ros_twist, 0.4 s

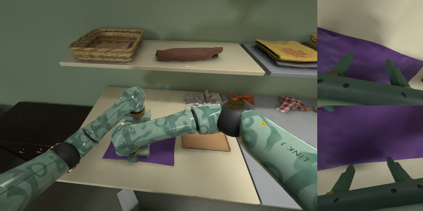R 344 117 881, 17 0 -98, 9 -100 2, 74. L 474 133 881, 1 -1 -100, 9 -100 1, 74. Base. Head 6 46. Camera 137 8 1405, 69 7 -72, 10 -99 0

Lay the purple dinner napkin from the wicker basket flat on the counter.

right_twist: {linear: {x: 0.003, y: 0.011, z: -0.001}, angular: {x: 0.03, y: 0.01, z: -0.18}}
right_gripper: {position: 0.074}
left_twist: {linear: {x: 0.005, y: -0.012, z: -0.004}, angular: {x: 0.01, y: 0.02, z: -0.20}}
left_gripper: {position: 0.074}
cmd_vel: {linear: {x: 0.000, y: 0.000}, angular: {z: 0.000}}
head: {pan: 0.00, tilt: 0.00}
